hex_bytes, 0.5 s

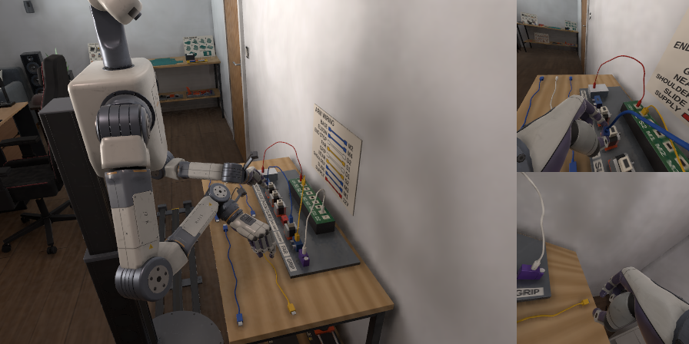R -4 699 774, 25 94 -23, 83 -33 -46, 12, tips 15 28 124, 15 66 125, 6 43 74, -10 40 66, -21 39 59. L 5 715 1211, 69 71 16, 22 0 -98, 4, tips 8 -32 124, 17 -58 125, 6 -45 62, -10 -43 56, -22 -42 51. Base. Camera 850, -2 48 88, 100 4 0

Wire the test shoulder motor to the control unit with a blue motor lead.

800800800800800800E03800800800800800800800800800800800800800800800800800800800800800FFF800800800800800800800800800800800800800800800810485800
